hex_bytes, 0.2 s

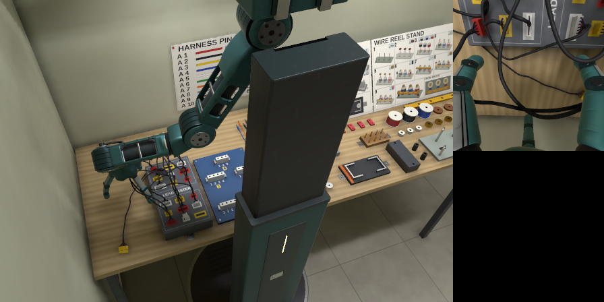R -293 1054 778, 6 100 3, -15 3 -99, 148, tips 0 -84 152, 73 42 152, -72 42 152. Base. Camera 1924, 1 75 67, 100 -2 0

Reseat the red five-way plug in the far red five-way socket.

7F98037BF7F77EA801000800800800800800800800800800800800800
